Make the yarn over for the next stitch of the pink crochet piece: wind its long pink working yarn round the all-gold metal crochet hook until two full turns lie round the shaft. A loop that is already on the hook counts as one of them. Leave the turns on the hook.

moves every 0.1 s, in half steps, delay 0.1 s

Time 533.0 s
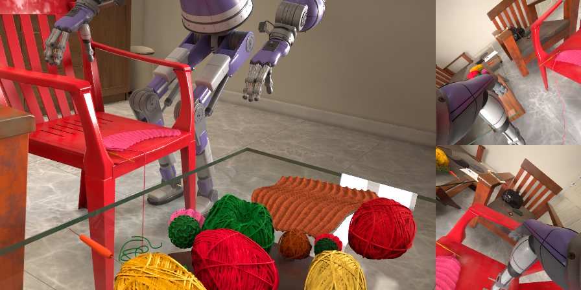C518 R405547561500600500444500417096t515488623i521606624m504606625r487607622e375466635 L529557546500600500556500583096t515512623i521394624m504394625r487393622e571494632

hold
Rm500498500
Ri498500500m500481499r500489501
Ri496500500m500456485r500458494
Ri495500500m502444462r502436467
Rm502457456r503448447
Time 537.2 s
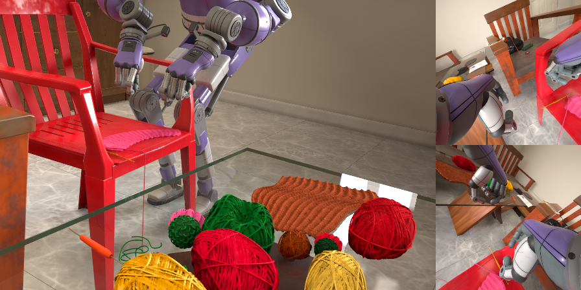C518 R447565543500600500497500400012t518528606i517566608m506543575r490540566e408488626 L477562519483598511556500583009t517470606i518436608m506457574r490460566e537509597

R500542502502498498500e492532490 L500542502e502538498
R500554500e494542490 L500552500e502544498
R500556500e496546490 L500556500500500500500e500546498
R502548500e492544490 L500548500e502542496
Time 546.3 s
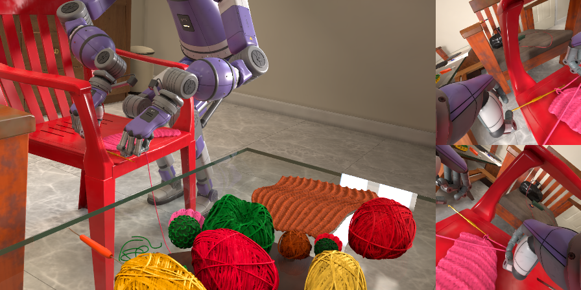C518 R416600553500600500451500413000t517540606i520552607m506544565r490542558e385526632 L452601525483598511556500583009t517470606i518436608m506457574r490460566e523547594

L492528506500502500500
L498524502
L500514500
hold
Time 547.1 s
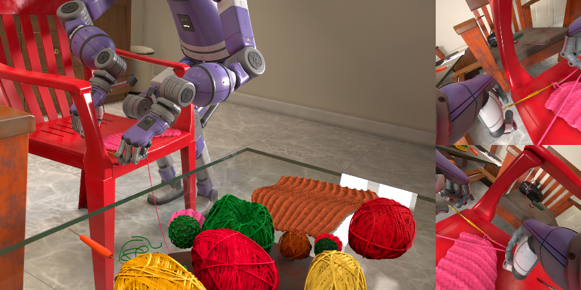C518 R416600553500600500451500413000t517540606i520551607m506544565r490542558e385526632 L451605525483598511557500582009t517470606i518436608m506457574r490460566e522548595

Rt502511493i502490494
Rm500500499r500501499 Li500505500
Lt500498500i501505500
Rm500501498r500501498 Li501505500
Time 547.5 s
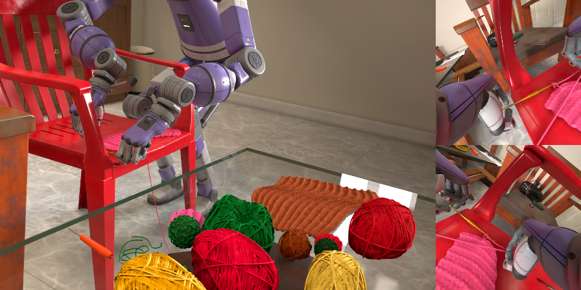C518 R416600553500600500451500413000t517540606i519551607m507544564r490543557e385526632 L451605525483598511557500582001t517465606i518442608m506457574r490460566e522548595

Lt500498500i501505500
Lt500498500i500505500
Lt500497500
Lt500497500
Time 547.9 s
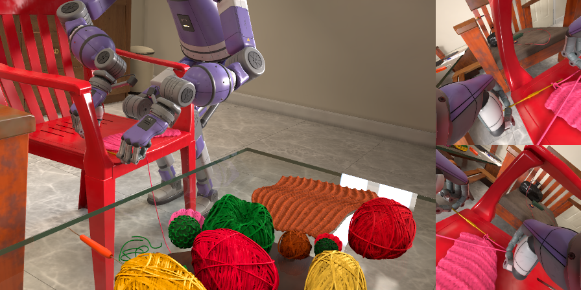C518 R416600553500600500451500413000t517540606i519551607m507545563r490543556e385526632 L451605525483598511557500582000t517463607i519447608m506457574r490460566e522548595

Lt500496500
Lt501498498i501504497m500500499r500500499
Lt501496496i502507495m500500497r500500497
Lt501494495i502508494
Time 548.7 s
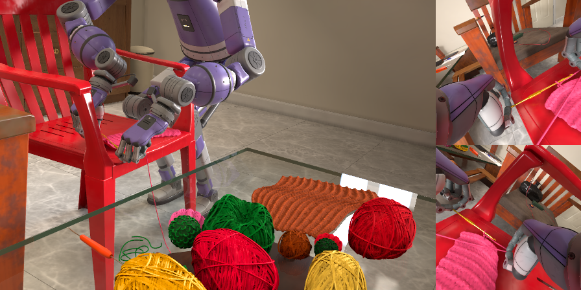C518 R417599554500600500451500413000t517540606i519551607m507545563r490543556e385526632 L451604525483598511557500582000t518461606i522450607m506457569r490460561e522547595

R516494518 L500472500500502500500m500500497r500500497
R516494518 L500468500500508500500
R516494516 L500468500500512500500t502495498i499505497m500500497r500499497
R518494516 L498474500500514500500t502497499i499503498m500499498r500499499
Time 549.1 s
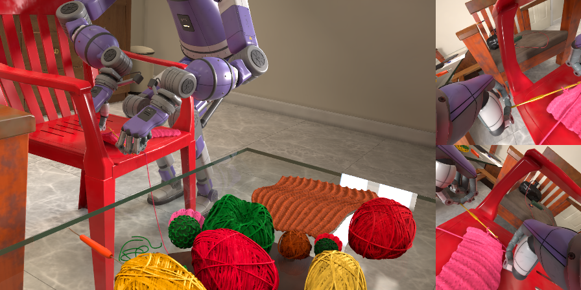C518 R421598557500600500450500413000t517540606i519551607m507545563r490543556e384527633 L451598525484598512561501580000t517461606i521450608m506457566r490460558e524546593

R518494516e498494496 L498480500500516500500r500498499
R512496512500502500500e496492494 L498486502500516500500r500499501
Re498494496 L498490500500516500500m500500501
L498494500502516500500
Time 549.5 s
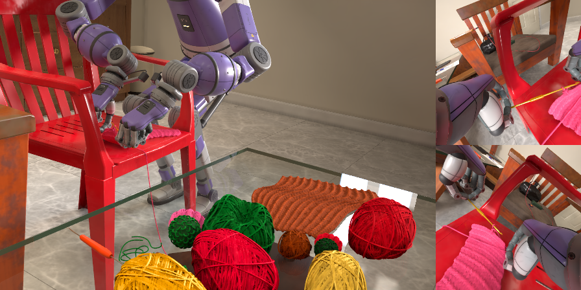C518 R423597560500600500450500414000t517540606i519551607m507545563r490543556e384526632 L450595525485598513569501572000t517461606i520450608m506456565r490458558e525543590

L498496500502514500500
R500500500 L500498500500510500500
L498498500
hold
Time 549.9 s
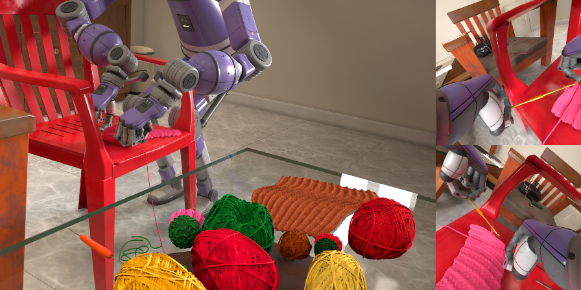C518 R423597560500600500450500414000t517540606i519551607m507545563r490543556e384526632 L450594526487598515574500567000t517461606i520450608m506456566r490458558e525542588

hold
hold
hold
R502486504
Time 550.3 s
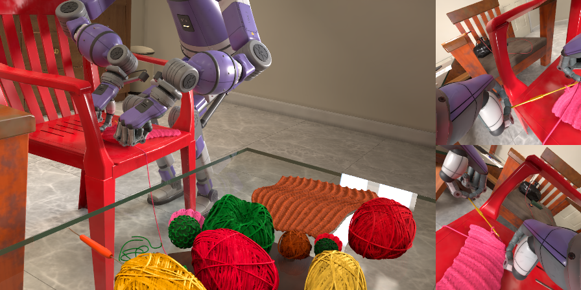C518 R423597560500600500450500414000t517540606i519551607m507545563r490543556e384526632 L450594526486598515574500567000t517461606i520450608m506456566r490458558e525542588

R504472508
R506464510
R506464510
R506466508
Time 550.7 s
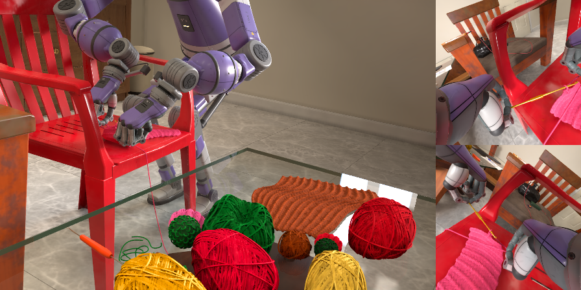C518 R424590561500600500450500414000t517540606i519551607m507545563r490543556e382523632 L450594526486598515574500567000t517461606i520450608m506456566r490458558e525542588

R508466504
R510466500500498500500
R510466494500496500500
R510470486500492500500
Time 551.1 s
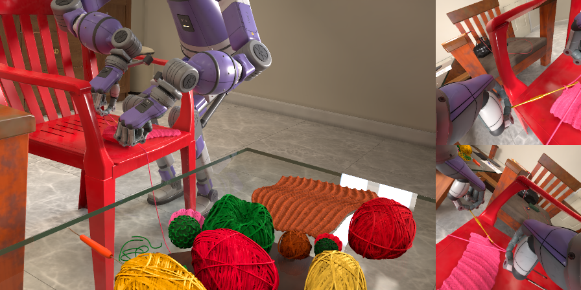C518 R426583561500600499451500413000t517540606i519551607m507545563r490543556e380520631 L450594526486598515574500567000t517461606i520450608m506456566r490458558e525542588

R510472482502490500500
R507474472500488500500
R507476466500488500500
R503482458500488500500
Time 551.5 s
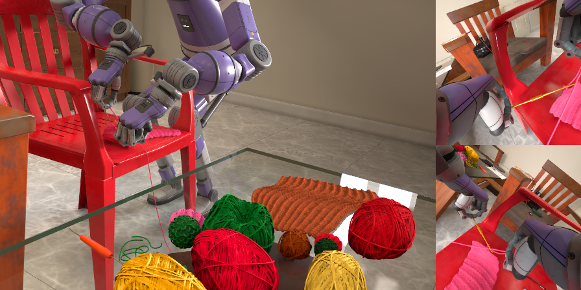C518 R427578556500600500458500409000t517540606i519551607m507545563r490543556e381517628 L450594526486598515574500567000t517461606i520450608m506456566r490458558e525542588

R503486458500488498500
R513490468500488498500
R529488479500486500500
R542490495500488500500
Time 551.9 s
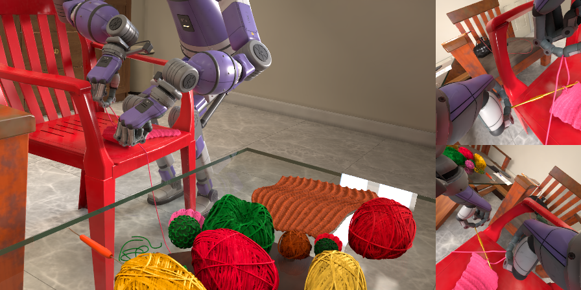C518 R430576549501600500466501406000t517540606i519551607m507545563r490543556e384514625 L450594526486598515574500567000t517461606i520450608m506456566r490458558e525542588

R546494505500488500500
R542500513500490500500
R536500513498492500500
R524500509
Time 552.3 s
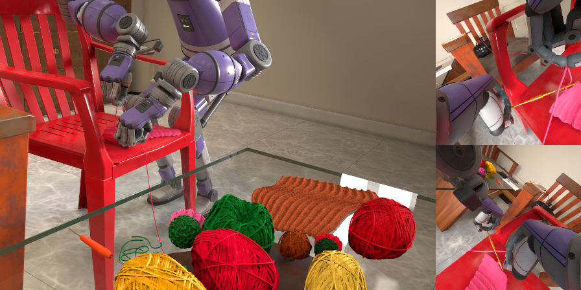C518 R439575551500600500473500404000t517540606i519551607m507545563r490543556e388514623 L450594526486598515574500567000t517461606i520450608m506456566r490458558e525542588

R508500504500498500500
hold
hold
R500500500
hold
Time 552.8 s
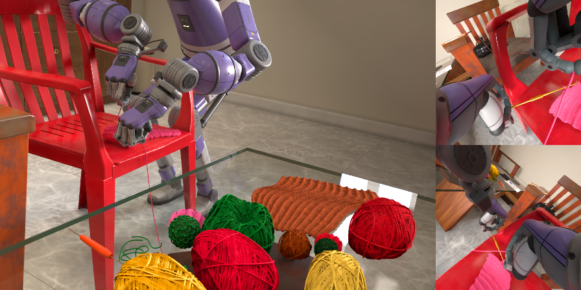C518 R440575551500600500474500403000t517540606i519551607m507545563r490543556e388514623 L450594526486598515574500567000t517461606i520450608m506456566r490458558e525542588

hold
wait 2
R504506502
R508512506498498498500 L500500500500498500500
R508516508498496496500 L502502500498494498500
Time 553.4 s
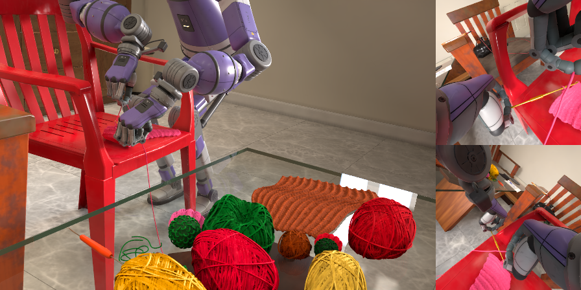C518 R441576552500600500474500403000t517540606i519551607m507545563r490543556e388515623 L450594526486598515574500567000t517461606i520450608m506456566r490458558e525542588

R502518506496498496500 L500502498496488498500
R498522506496498496500 L500502498496482496500
R496526506496498496500 L500502498496480496500
R492528504498496496500 L500504498496480496500
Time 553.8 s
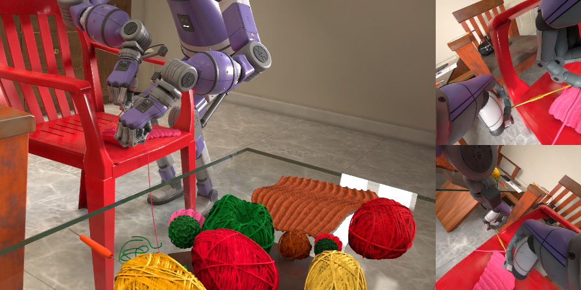C518 R441580553503600497476498403000t517540606i519551607m507545563r490543556e387518625 L450595525487599511568500574000t517461606i520450608m506456566r490458558e525544591

R490530502498498496500 L500506498496480496500
R486534498498498496500 L500506498494480496500
R486536498496498496500 L500510498494480496500
R486538494 L500518498494482496500
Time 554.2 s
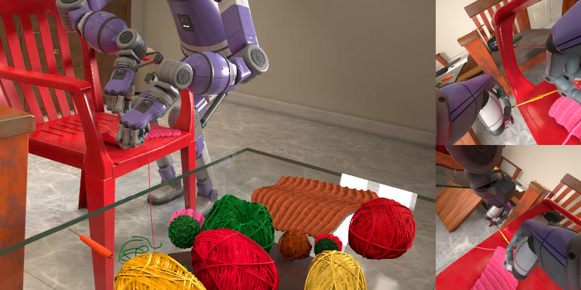C518 R439586553506600496478497403000t517540606i519551607m507545563r490543556e385521628 L450596524489599506556502583000t517461606i520450608m506456566r490458558e523547594

R488540492498498498500 L498524498496482496500
R494542488498496496500 L500530498498486496500
R502542484496492494500 L500532500498492498500
R511540478494490494500 L500530500
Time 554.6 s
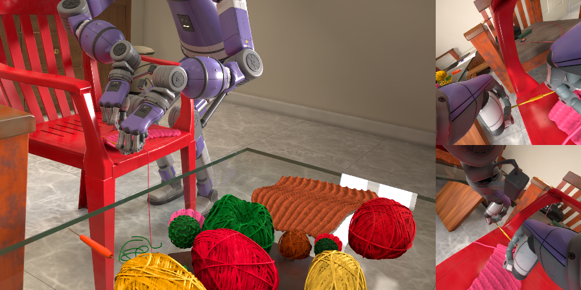C518 R437594551509599494480496402000t517540606i519551607m507545563r490543556e387524629 L450601524491600502547502588000t517461606i520450608m506456566r490458558e519550597

R515530470494490494500 L500524500
R511518464494488492500 L500514500
R505506464494488492500e520508497 L500506500
R499502470496490494500e516510502
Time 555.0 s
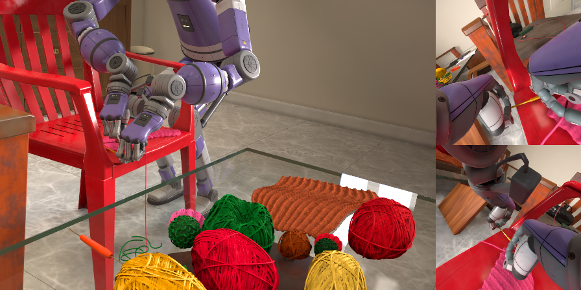C518 R440600545514599491488493401000t517540606i519551607m507545563r490543556e392526628 L450605524491600501546503589000t517461606i520450608m506456566r490458558e518550598

R499502480498494496500e512510502
R498502488
hold
hold
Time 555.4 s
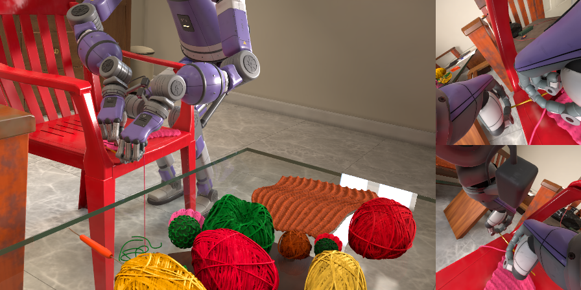C518 R440600541517598491491492401000t517540606i519551607m507545563r490543556e394527628 L450605524491600501546503589000t517461606i520450608m506456566r490458558e518550598

hold
hold
hold
hold
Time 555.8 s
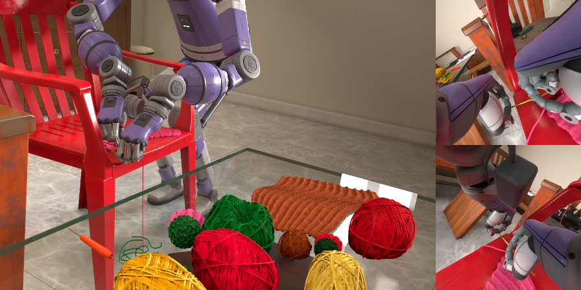C518 R440600541517598490491492401000t517540606i519551607m507545563r490543556e394527628 L450605524491600502546503589000t517461606i520450608m506456566r490458558e518550598

hold
Rt502511494i502491494
Rt501506496i501496496m500500502r500499502
Rt501496499i500506499m500498506r500497506
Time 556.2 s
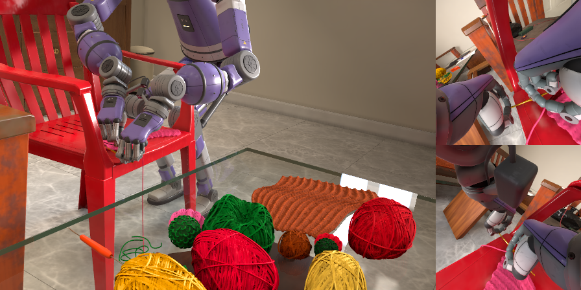C518 R440600541517598490491492401000t517540606i519551607m507545563r490543556e394527628 L450605524491600502546503589000t517461606i520450608m506456566r490458558e518550598

Rt500489500i498513500m500497508r500499507
Rt500488502i498514501m500499508r500500507
Rt500491502i498509501r500499506
Rt500497500m500501503
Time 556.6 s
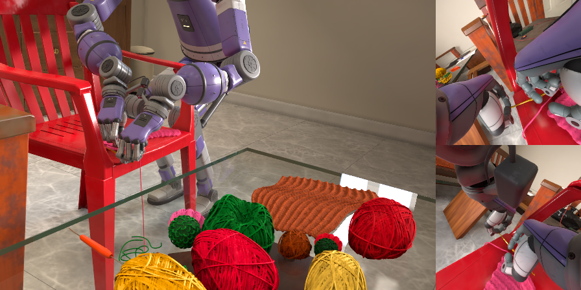C518 R440600541516598490491492401008t517530607i518564608m507543571r490542563e394527628 L450605524491600502546503589000t517461606i520450608m506456566r490458558e518550598

Rm500500502r500499502
R500498500
R496486500e490500506
R490472500e480496507
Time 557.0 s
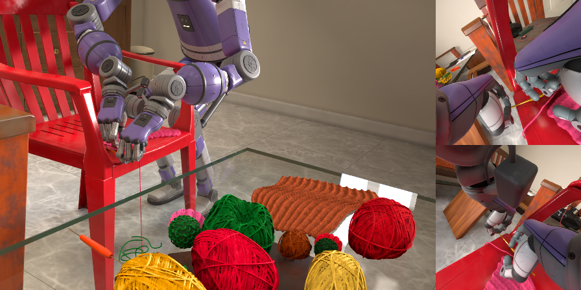C518 R440600541516598490491492401010t517529606i517565608m507543574r490540566e394527628 L450605524491600502546503589000t517461606i520450608m506456566r490458558e518550598

R486466500
R488468498
R492480498
hold
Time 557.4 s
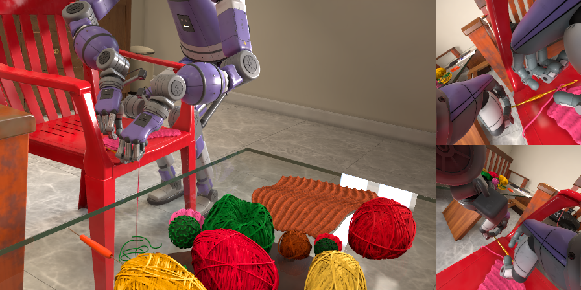C518 R437593541516598490491492401010t517529606i517565608m507543574r490540566e389525628 L450605524491600502546503589000t517461606i520450608m506456566r490458558e518550598

hold
hold
hold
hold
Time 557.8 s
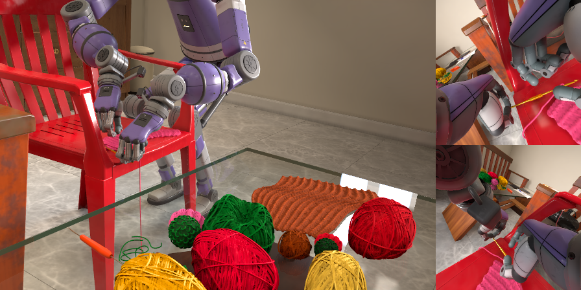C518 R437593541516598490491492401010t517529606i517565608m507543574r490540566e389525628 L450605524491600502546503589000t517461606i520450608m506456566r490458558e518550598

hold
hold
hold
hold
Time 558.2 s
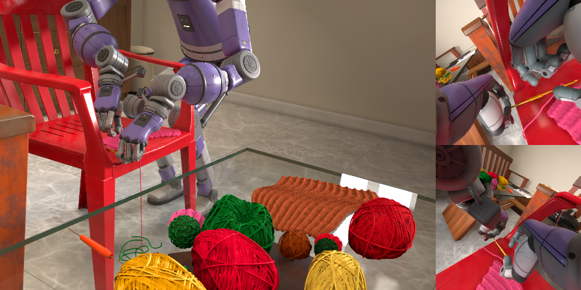C518 R437593541516598490491492401010t517529606i517565608m507543574r490540566e389525628 L450605524491600502546503589000t517461606i520450608m506456566r490458558e518550598

hold
hold
hold
hold
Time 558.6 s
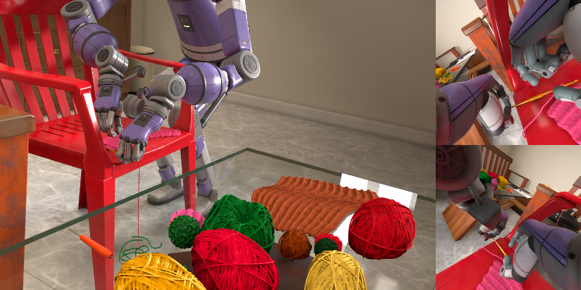C518 R437593541516598490491492401010t517529606i517565608m507543574r490540566e389525628 L450605524491600502546503589000t517461606i520450608m506456566r490458558e518550598

hold
hold
hold
hold
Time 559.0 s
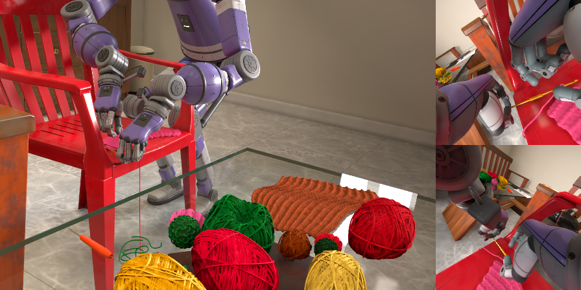C518 R437593541516598490491492401010t517529606i517565608m507543574r490540566e389525628 L450605524491600502546503589000t517461606i520450608m506456566r490458558e518550598

R500496500
R494480504502504502500
R484458508504510504500 L500500500500500498500
R474434513506514506500 L500496502496498494500
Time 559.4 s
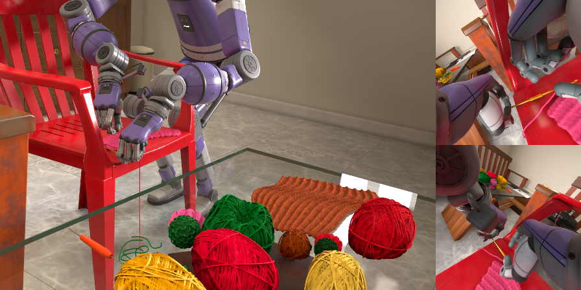C518 R436589542515598491488493401010t517529606i517565608m507543574r490540566e387523628 L450605524491600502546503589000t517461606i520450608m506456566r490458558e518550598

R470416515508518508500 L500490504492494488500
R466404519508522512500 L500486508488492484500
R464396519510524512500 L502484510488488484500
R464402519510524512500 L506484516490482484500
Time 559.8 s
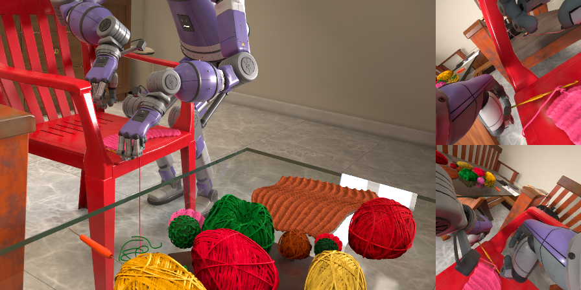C518 R429570545507600495474497404010t517529606i517565608m507543574r490540566e380514627 L451603525501600494542505591000t517461606i520450608m506456566r490458558e516552601

R468408517510522510500 L509482520492476484500
R472424515508518510500 L511482526496468484500
R478444511506512506500 L513484530498464484500m500500501r500500501
R488472506504506504500 L513490532502462488500
